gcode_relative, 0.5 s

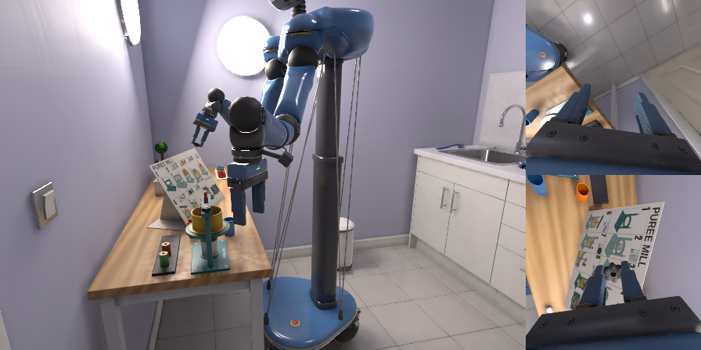R 495 24 327, 43 25 -87, 89 5 46, 26. L 377 737 263, 0 0 -100, 65 76 0, 71. Base. Camera 470 1394 526, -18 -95 -25, -98 19 -2

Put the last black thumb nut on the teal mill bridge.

T1 G91 G1 X0.0 Y0.0 Z0.0 A0.0 B0.0 C0.0 S17.4
M100 (base) -41.5 95.0 0.1
